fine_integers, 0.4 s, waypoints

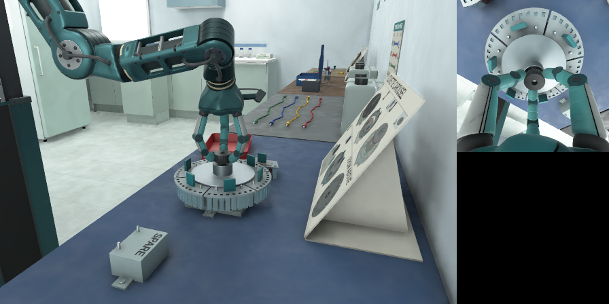R 470 178 110, 0 0 -100, 35 -94 0, 34, tips 0 -23 153, 25 14 153, -22 13 153. Camera 797 -429 350, -43 84 -33, 89 45 0
47042,17791,10984,30886,5630,-21,3441,0,-2262,15276,2468,1425,15263,-2199,1269,15268

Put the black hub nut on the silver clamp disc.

47093,17682,10906,30169,-8637,16,1547,0,49,14062,-455,-246,13585,699,-445,13486
